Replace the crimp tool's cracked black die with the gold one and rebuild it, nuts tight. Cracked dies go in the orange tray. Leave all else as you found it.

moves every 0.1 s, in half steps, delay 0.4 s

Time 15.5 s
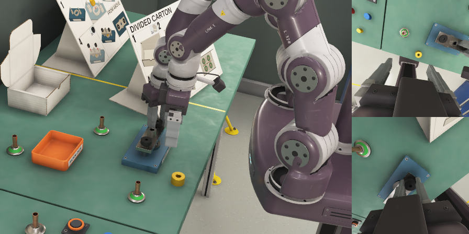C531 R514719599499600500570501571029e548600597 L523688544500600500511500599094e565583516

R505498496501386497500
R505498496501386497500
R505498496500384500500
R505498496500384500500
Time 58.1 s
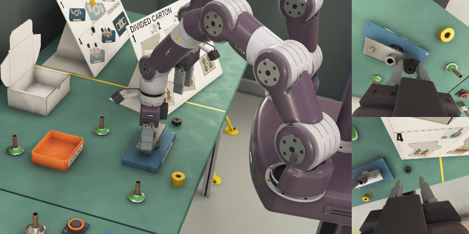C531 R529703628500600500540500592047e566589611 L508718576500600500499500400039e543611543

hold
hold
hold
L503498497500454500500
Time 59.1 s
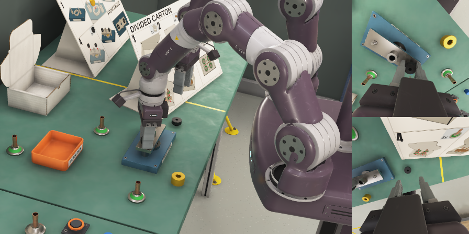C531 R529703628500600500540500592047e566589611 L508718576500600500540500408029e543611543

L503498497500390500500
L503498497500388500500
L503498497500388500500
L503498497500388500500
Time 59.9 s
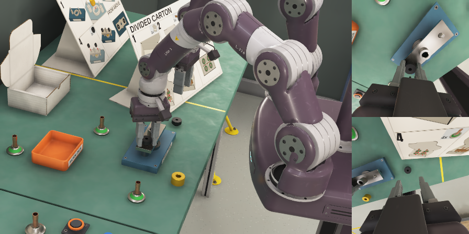C531 R529703628500600500540500592047e566589611 L508718576500600501589500546029e543611543

L503498497500388500500
L503498497500388500500
L503498497500390500500
L503498497500390500500
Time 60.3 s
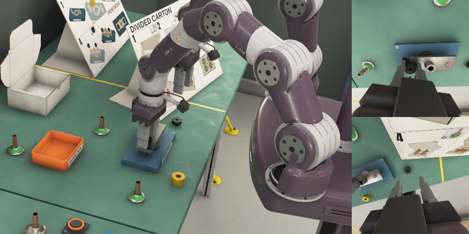C531 R529703628500600500540500592047e566589611 L508718576500600501527500596029e543611543

L503498497500388500500
L503498497500388500500
L503498497500388500500
L503498497500390500500
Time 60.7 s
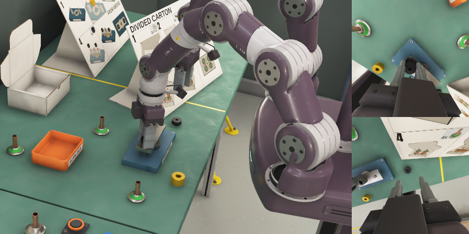C531 R529703628500600500540500592047e566589611 L508718576500600500448499586028e543611543

L501498497500390500500
L501498497500388500500
L503496497501396502500
L503494497499434503500
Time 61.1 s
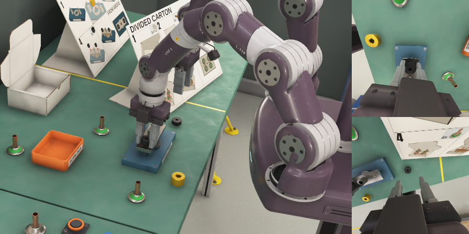C531 R529703628500600500540500592047e566589611 L508718576500600500402500520028e543611543

L503492497498476501500
L503492497
hold
L501498497
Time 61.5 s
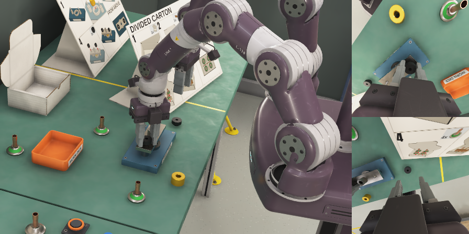C531 R529703628500600500540500592047e566589611 L508717576500600501415500447028e544611542

hold
L501496497
L501478496
L497464492500504500500
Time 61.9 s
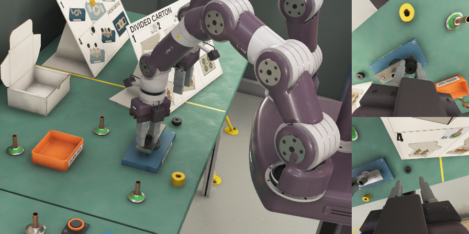C531 R529703628500600500540500592047e566589611 L508717576500600500418500443028e544611542

L487474481502532499500
L477494470500562500500
L468506463500578500500
L464508460500582500500
L464508458500582500500
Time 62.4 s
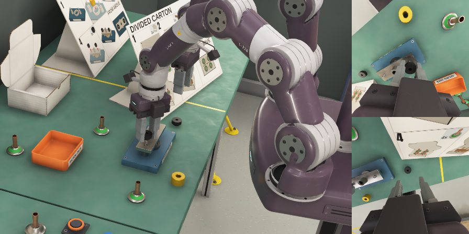C531 R529703628500600500540500592047e566589611 L507712574500600500413500451028e544608540

L466506457500582500500
L466506459500584500500
L469508460500584500500
L473510465500584500500
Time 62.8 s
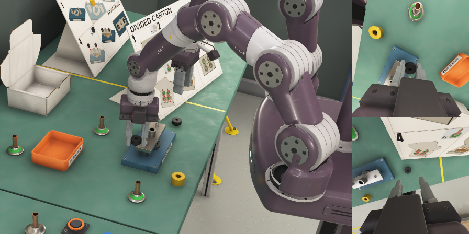C531 R529703628500600500540500592047e566589611 L499714566500600500400500508029e539609536

L477514472501584502500
L480524475501582502500
L483534476500582500500
L488544483500584500500
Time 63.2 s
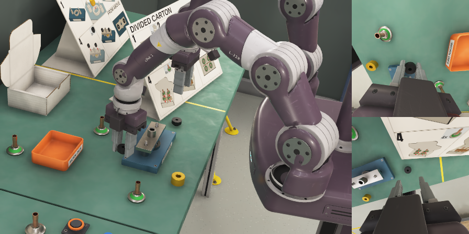C531 R529703628500600500540500592047e566589611 L492716558500600500423500564029e535611532

L495546491500578500500
L501530496500550500500
hold
L504500499501502502500
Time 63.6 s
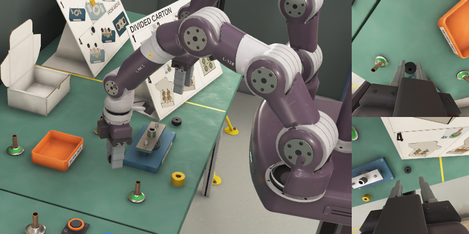C531 R529703628500600500540500592047e566589611 L488723554500600500474500597029e531617531

L504498499
hold
hold
hold
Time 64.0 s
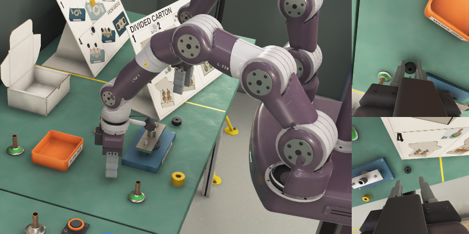C531 R529703628500600500540500592047e566589611 L488727554500600500496500600028e529620531

Re509506495 L501510497
L501520497
L503520497
L502512499
hold
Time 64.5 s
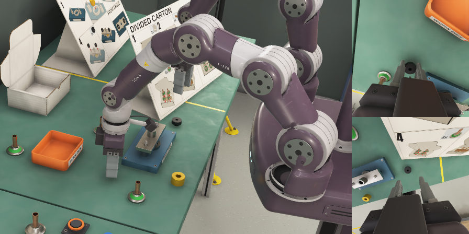C531 R529703628500600500540500592047e566589610 L488727554500600500496500600028e529620531

L502500499500500500514
hold
hold
hold
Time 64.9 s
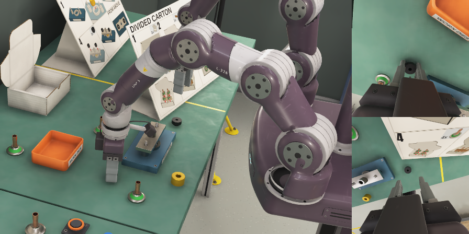C531 R529703628500600500540500592047e567590610 L488732554500600500496500600028e529623532

L501492497
L501456497500506500500
L502418499500510500500
L507400508500512500500
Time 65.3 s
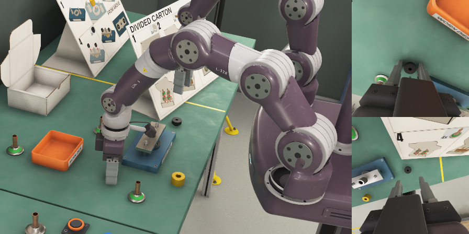C531 R529703628500600500540500592047e567590610 L488731554500600500496500600042e529623532

L516404520500514500497
L528424543500516500500
L544450565499516498500
L554472578499514498500
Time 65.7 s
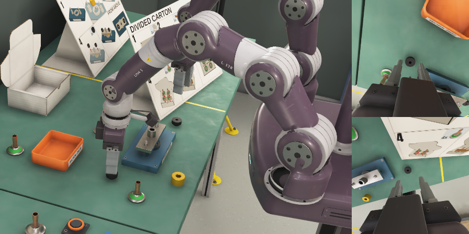C531 R529703628500600500540500592047e567590610 L488718554500600500502500600042e533614530

L558488583499512498500
L560494585500512500500
L559500581500512500500
L553520570502514499500
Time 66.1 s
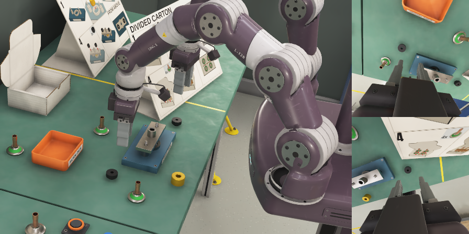C531 R529703628500600500540500592047e567590610 L496706567499600500513500599039e541607534

L542538557501514497500
L524530532
L508512510502504499500
L502500499
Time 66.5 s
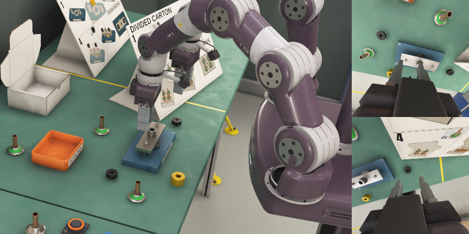C531 R529703628500600500540500592047e567590610 L508707584499600499522501598039e547609544

hold
L504502499
L502520499
L502536499501498502500
